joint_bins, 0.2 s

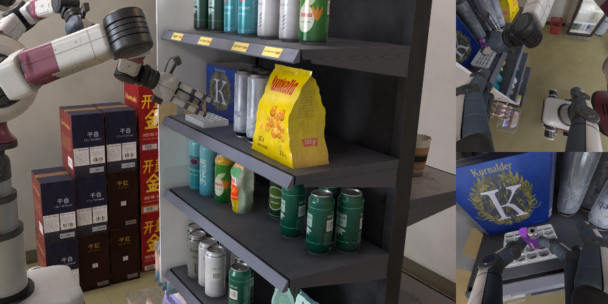R joints 120 35 59 122 35 73 22, 623 -152 329, 89 -6 -45, -10 -99 -7, 16, tips 0 -17 144, 23 78 145, 0 17 145, -23 77 145. L joints 130 58 86 132 126 47 -98, 364 45 461, 17 -75 -64, -98 -16 -7, 126, tips 0 76 145, 23 -74 147, 0 -74 147, -23 -74 147. Torso joints 255. Camera -81 -1674 630, 46 85 -27, 88 -47 2

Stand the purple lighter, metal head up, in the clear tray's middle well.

125 119 118 126 106 131 122 3 128 128 128 128 128 128 128 128 128 128 128 128 128 128 128 128 128 128 128 255 128 128 128 128 128 128 128 128 128 128 128 128 128
